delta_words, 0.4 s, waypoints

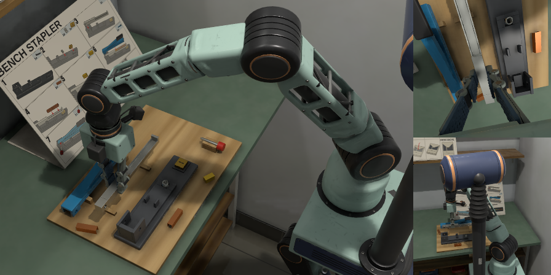R -205 966 729, -2 100 0, 88 1 -47, 19. Camera 1909, 0 74 67, 100 0 0

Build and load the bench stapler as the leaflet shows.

R right 62 up 14 near 35 tipaway 0 close 19
